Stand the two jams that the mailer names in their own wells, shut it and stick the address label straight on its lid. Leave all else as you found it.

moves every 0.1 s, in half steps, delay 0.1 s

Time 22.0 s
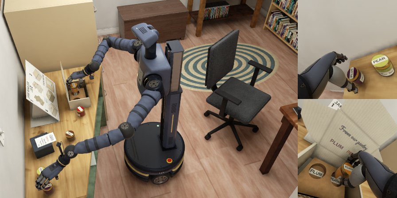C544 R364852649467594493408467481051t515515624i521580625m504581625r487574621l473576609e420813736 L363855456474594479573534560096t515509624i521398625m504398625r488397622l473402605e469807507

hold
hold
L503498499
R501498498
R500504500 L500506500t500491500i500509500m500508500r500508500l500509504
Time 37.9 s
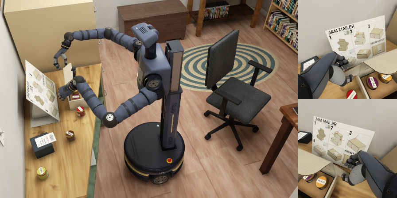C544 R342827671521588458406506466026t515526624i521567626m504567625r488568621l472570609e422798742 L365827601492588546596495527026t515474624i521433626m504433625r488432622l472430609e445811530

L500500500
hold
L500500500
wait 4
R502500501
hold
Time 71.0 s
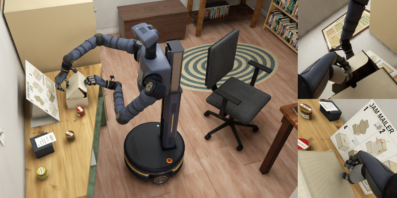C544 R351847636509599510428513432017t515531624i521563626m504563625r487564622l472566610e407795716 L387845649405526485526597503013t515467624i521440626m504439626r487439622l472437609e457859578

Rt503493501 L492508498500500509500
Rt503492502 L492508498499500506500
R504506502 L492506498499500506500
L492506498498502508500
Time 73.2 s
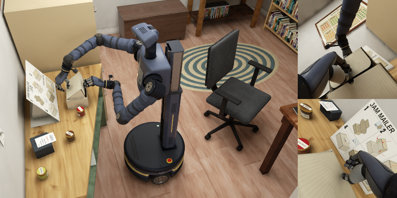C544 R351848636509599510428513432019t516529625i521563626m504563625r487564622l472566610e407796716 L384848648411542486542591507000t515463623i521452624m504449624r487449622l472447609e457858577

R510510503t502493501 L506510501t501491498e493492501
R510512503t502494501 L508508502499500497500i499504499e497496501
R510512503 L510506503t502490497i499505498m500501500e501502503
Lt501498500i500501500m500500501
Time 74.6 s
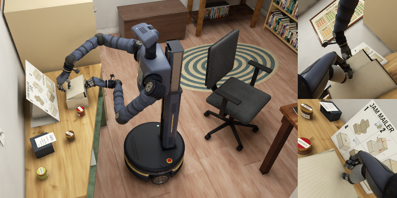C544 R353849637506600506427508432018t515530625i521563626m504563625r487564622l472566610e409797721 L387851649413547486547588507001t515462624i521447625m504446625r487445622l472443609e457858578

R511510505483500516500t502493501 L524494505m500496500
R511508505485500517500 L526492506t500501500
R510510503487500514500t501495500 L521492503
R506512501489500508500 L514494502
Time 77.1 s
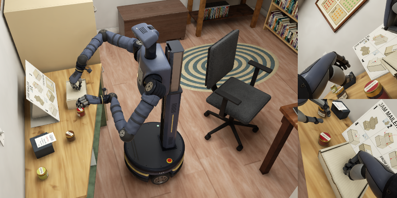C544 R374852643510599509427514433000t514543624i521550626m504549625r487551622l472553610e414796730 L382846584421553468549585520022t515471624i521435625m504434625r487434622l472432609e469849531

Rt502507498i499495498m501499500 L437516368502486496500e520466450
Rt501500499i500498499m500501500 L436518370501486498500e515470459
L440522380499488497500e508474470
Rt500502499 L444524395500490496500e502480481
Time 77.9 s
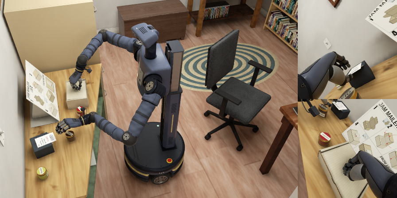C544 R374852643510599510427514433000t514541624i522550626m504550625r487551622l472553610e414796730 L360853542429556458548583528022t515471624i521435625m504434625r487434622l472432609e472841521

L498502499
hold
hold
R501484498 L495504497
R497466501 L487506494
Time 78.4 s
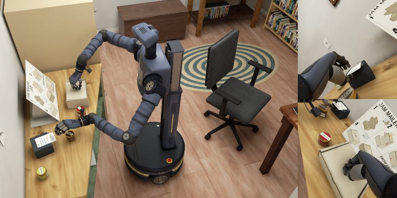C544 R374852643510599510427514433000t514541624i522550626m504550625r487551622l472553610e414795730 L360854541429556458548583528022t515471624i521435625m504434625r487434622l472432609e472841521

R485448513i499498499 L484506492
R470444530 L484508492
R450452549 L484508492
R438470564 L484508492
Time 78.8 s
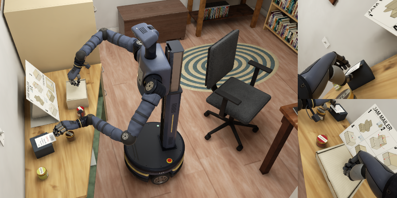C544 R369841647510599510427514433000t514541624i521551626m504550625r487551622l472553610e415792733 L356856540429556458548583528022t515471624i521435625m504434625r487434622l472432609e470841522

R436480565 L484508492
R444484557 L484506492
R460488543 L488506492
R474490525 L493504492
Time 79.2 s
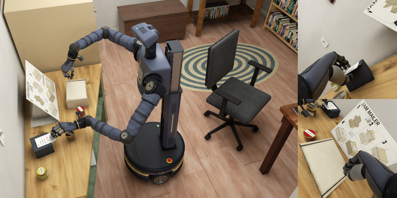C544 R357837660511599509427514433000t514541624i521551626m504550625r487551622l472553610e417792735 L353857538429556458548583528022t515471624i521435625m504434625r487434622l472432609e468841524

R486494511 L497502496
L499500497
Rt501503499
hold
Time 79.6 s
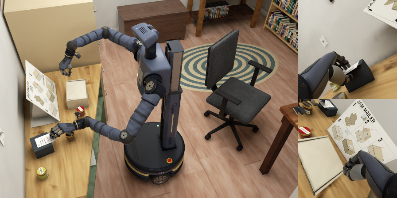C544 R354836662510599510427514433000t514542624i521551626m504550625r487551622l472553610e417792735 L352857537429556458548583528022t515471624i521435625m504434625r487434622l472432609e468841524

L500500500
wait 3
L500500500t500495500i500504500m500505500r500506500l500505500
L498502499
Lt500495500i500504500m500505500r500506500l500505500
Lt500495500i500505500m500505500r500506500l500505500
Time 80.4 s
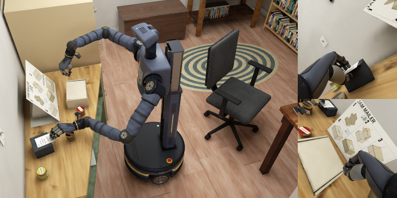C544 R354836662510599510427514433000t514542624i521551626m504550625r487551622l472553610e417792735 L352858537429556458548583528014t515467624i521438625m504439625r487440622l472436609e468841524

Lt500496500m500505500r500506500l500505500
Lt500496500i500505500m500505500r500506500l501505500
Lt500495500i500505500m500505500r500505500l501505500
L500496500i500505500m500505500l500505500
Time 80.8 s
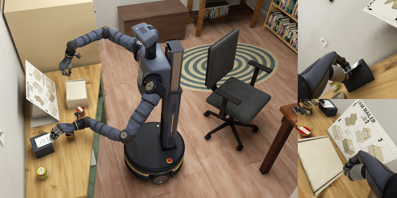C544 R354836662510599510427514433000t514542624i521551626m504550625r487551622l472553610e417792735 L352858537429556458548583528005t515463625i521443625m504444626r487447622l472442609e468841524

L498480499t500494500i500506500m500500499l500504500
L495464497t501494498i500502499m500502499r501503499l500504500e494482490
L494452495t502488495i499505497m500503498r501503499e491476487
L495446496t502483492i499507496m500505498r501504498
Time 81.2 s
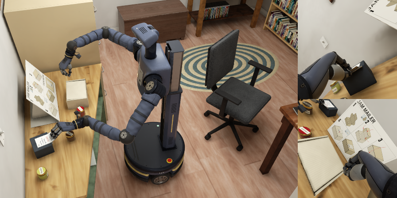C544 R354836662510599510427514433000t514542624i521551626m504550625r487551622l472553610e417792735 L351851536429556458548583528000t515459624i521447625m504446625r488450622l472448609e467838522

L496444498i499509496
L496442498i499510496m500505498l500501500
L497440501
L497436510
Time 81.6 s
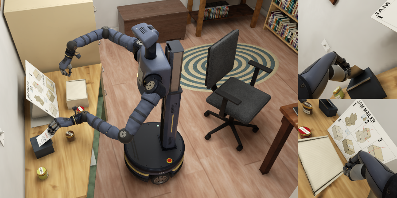C544 R354836662510599510427514433000t514542624i521551626m504550625r487551622l472553610e417792735 L350839536429556458548583528000t515457623i520447625m504447625r488452620l472449609e466834520

L505434540500502500500m501505497e481480502
L515436576499506502500e474484512
L520456605498508504500e470500526
L523478618498508504500e466514539
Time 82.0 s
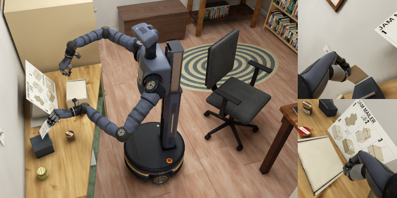C544 R354836662510599510427514433000t514542624i521551626m504550625r487551622l472553610e417792735 L352827547427555460548583526000t515457623i520447625m504447625r488452620l472450609e461832523

L523490622498510504500e466520548
L523490622500510504500e463516553
L523492622498510504500e462516560
L523492624498510504500e463516564
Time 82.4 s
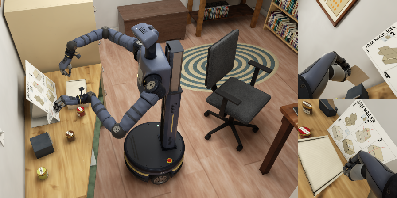C544 R354836662510599510427514433000t514542624i521551626m504550625r487551622l472553610e417792735 L357825573423553464548585523000t515457623i520447625m504447625r488452620l472450609e453836534

L523492624498510504500e463514569
L523494622498510504500e464512574
L523496622499510502500e469512578
L523498622499510502500e472508582
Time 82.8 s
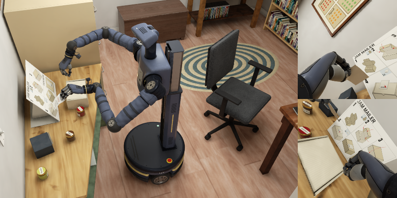C544 R354836662510599510427514433000t514542624i521551626m504550625r487551622l472553610e417792735 L361823600419550469547586518000t515457623i520447625m504447625r488452620l472450609e446838549

L523498622498510504500t502487495i500510496m500506498e475506585
Ri500497499 L523498622500510504500e478504587
L523498622500510504500e476492586
L524502620498510504500e466462579
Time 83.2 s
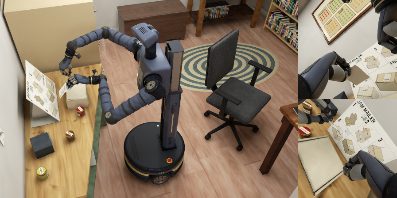C544 R354836662510599510427514433000t514542624i522551626m504550625r487551622l472553610e417792735 L366823626416548475546588514000t515458623i520447625m504447625r488452620l472450609e440839568

L520512605498510504500e472460568
L516524583499508502500e488482561
L511532552
Rt501503499i499497499 L507532528500502500500
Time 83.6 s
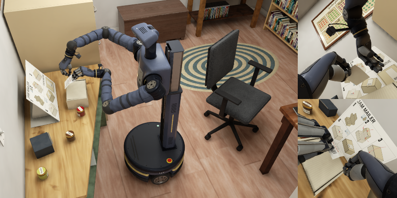C544 R354836662510599510427514433000t514542624i522551626m504550625r487551622l472553610e417792735 L370826647414546479545589511000t515458623i521447625m504447625r488452620l472450609e437834581

L502522510e511520510
R500500500 L501510503
Ri500497499
hold
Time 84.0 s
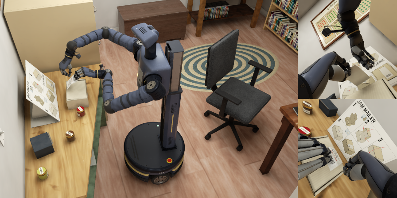C544 R354836662510599510427514433000t514542624i521551626m504550625r487551622l472553610e417792735 L371830649413546480545589510000t515458623i521447625m504447625r488452620l472450609e439837582

hold
L504510500500498500500
L509522500
L513528500500496500500
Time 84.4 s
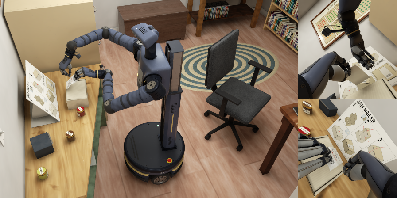C544 R354836662510599510427514433000t515542624i522551626m504550625r487551622l472553610e417792735 L371831649414546479544589511000t515458623i521447625m504447625r488452620l472450609e439838582

L513530500t501487495m500506496
L514530502
L516532503
L516534503
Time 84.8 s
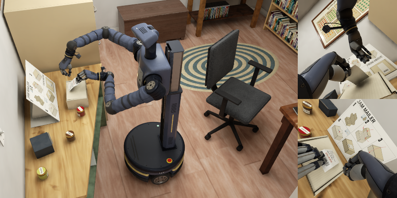C544 R354836662510599510427514433000t515542624i522551626m504550625r487551622l472553610e417792735 L374838650414546478544589511000t515458623i521447625m503448624r488452620l472450609e442842583

L516534503e526532506
L513530502
L508522502
L503512499
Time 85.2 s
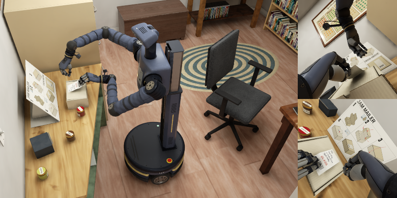C544 R354836662510599510427514433000t515542624i522551626m504550625r487551622l472553610e417792735 L377845650414546478544589511000t515458623i521447625m503448624r488452620l472450609e446846584

L500506500
hold
hold
Ri499497499
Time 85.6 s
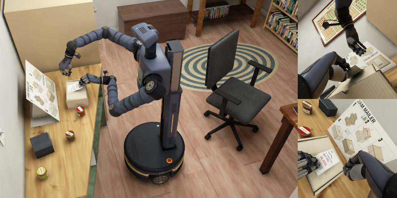C544 R354836662510599510427514433000t515542624i522551626m504550625r487551622l472553610e417792735 L377846650414546478544589511000t515458623i521447625m503448624r488452620l472450609e446847584

hold
Lt500487495
Ri500497499 L502500496500504500500
L503500493500508500500
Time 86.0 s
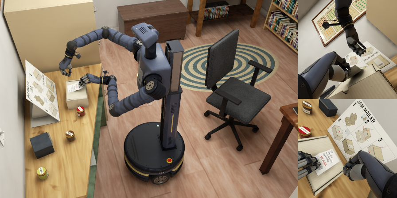C544 R354836662510599510427514433000t515542624i521551626m504550625r487551622l472553610e417792735 L377846650414546478544589511000t514458623i521447625m503448624r488452620l472450609e446847583

L503500490500508500500
L503500490500506500500
hold
L501500498500502500500
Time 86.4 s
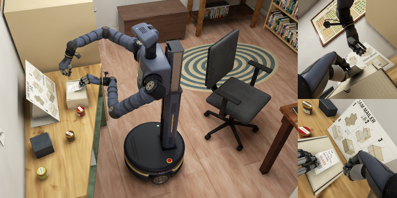C544 R354836662510599510427514433000t515542624i522551626m504550625r487551622l472553610e417792735 L378846649413546482545589509000t514458623i521447625m503448624r488452620l472450609e446847579

hold
hold
R507508477 L502502501
R514518451 L504506502
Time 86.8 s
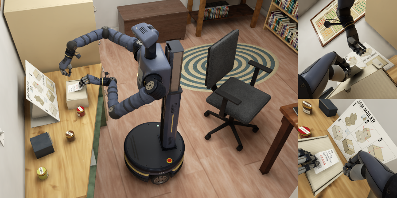C544 R354837661510599509427514433000t515542624i522551626m504550625r487551622l472553610e417792735 L378846649413546483545589509000t514458623i521447625m503448624r488452620l472450609e446847579

R520530425e477502465 L504508500
R522536417e472502453 L504508500
R519540434
R512540461
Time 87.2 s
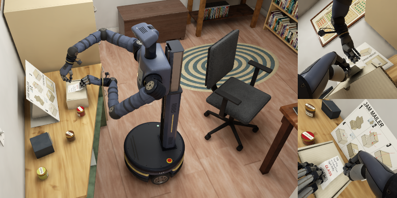C544 R358843647510599510428514433000t515542624i522551626m504550625r487551622l472553610e412793727 L378848649413546483545589509000t514458623i521447625m503448624r488452620l472450609e446848579

R506536487
R503532499 Lt500488496m501506497
R499524502
R498518499 L501500498
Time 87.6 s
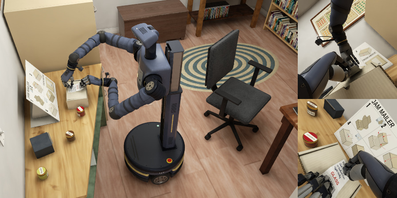C544 R359850644511599510427514433000t515542624i522551626m504550625r487551622l472553610e411796726 L379847649413546483545589509000t514458624i521447625m503448624r488452620l472450609e446848579

R501510498
R502510501
Rt501503499
Ri500499500
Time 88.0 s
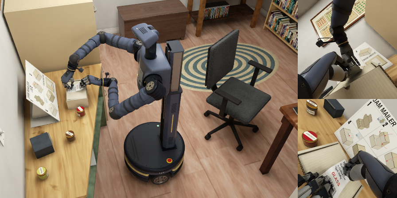C544 R359851643510599509427513433000t514541624i521549625m504550625r487551622l472553610e411797725 L379847649413546483545589509000t514458624i521447625m503448624r488452620l472450609e446848579

hold
hold
Ri500501500 Lt500494498i500505498m501503499
Lt501500500i500501500m500501500
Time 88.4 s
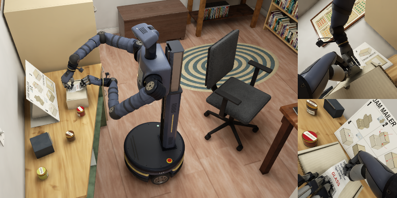C544 R359851643510599509427513433000t514540624i521549625m504550625r487551622l472553610e411797725 L379847649413546483545589509000t514458624i521447625m504448624r488452620l472450609e446848579

Rt501503499 Lt500502500i500498500m500499500r500498500l500498500
Lt500503500i500497500m499497500r500497500l500497500
Lt499504500i500496500m500496500r500495500l500495500
Ri501502500 Lt499509500i500492500m500491500r500492500l500488500
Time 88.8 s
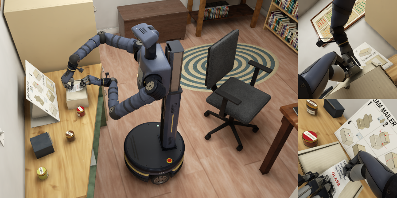C544 R359851643510599509427513433000t514539624i521548625m504549624r487551622l472553610e411797725 L379847649413546483545589509000t515461624i521445625m503446625r488450620l472447609e446848579

Rt501504498 Lt500511500i500492500m500491500r500487501l500491500
L500500500t500511500l500493500
Lt500508500m500497501r499493501l500494500
hold
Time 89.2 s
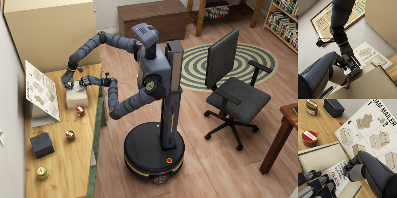C544 R359851643510599509427513433000t514539623i521547625m504549624r487551622l472553610e411797725 L379847649413546483545589509021t516473624i521437625m503436625r488437621l472437609e446848579

Rt500504499i500503501 L500500500502500496500t499502500m501500500
L500500500503500488500t499500500i500499500r500499500
L500500500504502482500t499499500
R501508503t501503499 L502500501504502482500t499498500
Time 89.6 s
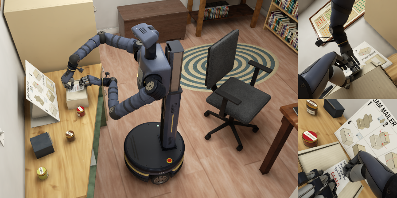C544 R359851643510599509427513433000t513539623i521548625m504549624r487551622l472553610e411797725 L378848649415551484550586510024t515475624i521436625m504436625r487436621l472433609e447849579

L505498503504500482500t499498500
L509498504503500484500t499498500e500496504
L512498503503500488500t500498500
Ri501503500 L511498501502500492500
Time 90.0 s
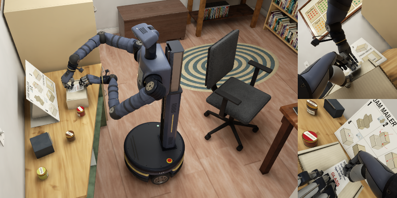C544 R359851643510599509427513433000t514539623i521548625m504549624r487551622l472553610e411796725 L380848650422561486560579512022t515472624i521435625m504436625r487435621l472433609e447848580

L514498502
L519494502t500499500
L522492504
L521492503
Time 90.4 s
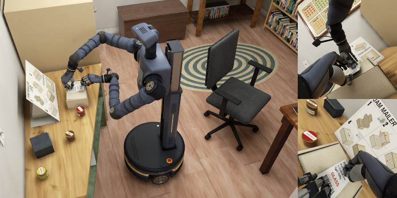C544 R359851643510599509427513433000t513539623i522548625m504549624r487551622l472553610e411796725 L384847650424563486562578512020t515471624i521435625m504436625r487435621l472433609e448849580

L514492502
L505496503
L502498501
hold
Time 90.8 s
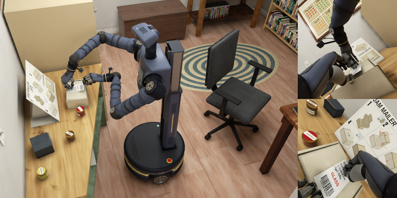C544 R359851643510599509427513433000t513539623i522548625m504549624r487551622l472553610e411796725 L386846651423563486562578512020t515471624i521435625m504436625r487435621l472433609e448849581

hold
hold
R505496504 L513496477
R509488509 L525488452501500498500e501502456
